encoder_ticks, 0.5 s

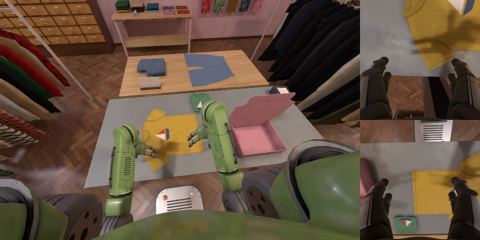R joints -7 -56 91 82 107 163 24, 353 -163 211, 0 0 -100, 0 100 0, 126, tips 18 -74 147, 18 74 147, -18 74 147, -18 -74 147. L joints -4 -54 76 85 128 138 -138, 344 180 128, 0 0 -100, 0 -100 0, 126, tips 18 74 147, 18 -74 147, -18 -74 147, -18 74 147. Torso joints 777. Base. Camera 101 -9 812, 55 -7 -83, -12 -99 0
1966,1411,3088,2984,3267,3897,2324,126,18,-74,147,18,74,147,-18,74,147,-18,-74,147,2006,1439,2913,3016,3502,3613,473,126,18,74,147,18,-74,147,-18,-74,147,-18,74,147,777,0,0,2048

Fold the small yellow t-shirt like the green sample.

1966,1409,3096,2984,3244,3921,2303,126,18,-74,147,18,74,147,-18,74,147,-18,-74,147,2006,1444,2906,3029,3489,3632,459,126,18,74,147,18,-74,147,-18,-74,147,-18,74,147,738,0,0,2048
